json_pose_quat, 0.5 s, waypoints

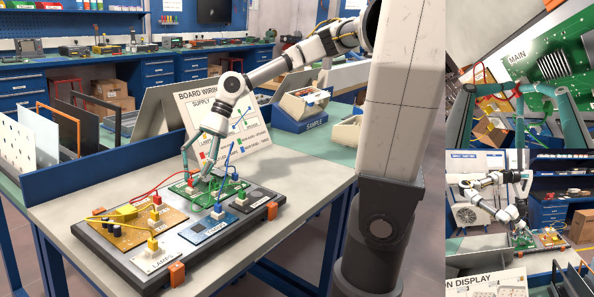R 478 -180 929, 16 49 -86, -94 -18 -28, 11, tips 0 -15 198, 3 3 195, -14 9 199. Base. Camera 35 580 1377, 39 -84 -37, -90 -43 2
{"arm": {"position": [0.478, -0.180, 0.929], "rotation": [0.250, -0.762, 0.590, 0.089], "gripper": 0.011, "thumb": [0.000, -0.015, 0.198], "index": [0.003, 0.003, 0.195], "middle": [-0.014, 0.009, 0.199]}, "base": [0.000, 0.000, 0.000]}

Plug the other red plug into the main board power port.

{"arm": {"position": [0.478, -0.180, 0.915], "rotation": [0.242, -0.764, 0.592, 0.087], "gripper": 0.019, "thumb": [-0.002, 0.013, 0.187], "index": [-0.006, -0.003, 0.192], "middle": [0.018, -0.023, 0.177]}}
